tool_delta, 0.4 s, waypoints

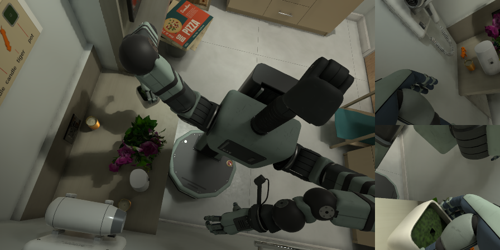R -45 771 420, -1 100 -2, 52 -1 -86, 77, tips 12 -7 104, 18 82 105, 3 83 105, -11 83 102. L 198 651 -35, -8 98 16, 91 0 42, 81, tips 13 10 103, 18 -89 104, 3 -89 105, -11 -90 102. Base. Camera 1007, 14 93 34, 99 -14 0

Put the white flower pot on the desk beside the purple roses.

R550499595501500494486t500533502i500480501m500487499r500495501 L501500500500500500500 B500500500
